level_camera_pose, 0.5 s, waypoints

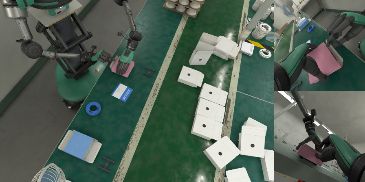R -101 984 803, 89 27 -37, 25 -96 -11, 6, tips 15 32 125, 15 62 126, 6 44 75, -9 40 66, -21 39 60. L -31 1008 780, -7 100 -2, 48 5 88, 96, tips 15 16 120, 21 -113 121, 5 -109 123, -12 -107 121, -28 -104 102. Base. Camera 1039, 5 86 50, 100 -6 0
R475746451589527463525404489006t500500500i500500500m500500500r500500500l500500500 L492752445493600498548505588096t500500500i500500500m500500500r500500500l500500500 B500500500

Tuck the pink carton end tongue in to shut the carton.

R475746451589528463526404489000t501515496i502485496m500500497r500500498l500500498 L492753445493600497548505588096t498495501i500507503m501501501r501506501
